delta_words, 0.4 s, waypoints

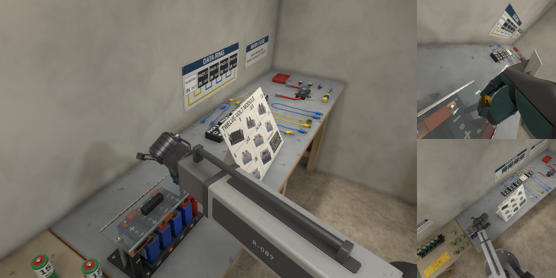R -99 611 691, 0 100 1, 24 -1 97, 18, tips 15 30 121, 23 60 122, 7 66 123, -8 31 75, -18 31 67. Base. Camera 762, 0 55 83, 100 0 0

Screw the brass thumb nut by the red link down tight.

R down 1 away 2 cw 22 close 16t505535482i498485495m499481491r500499494l501499494 B500500500
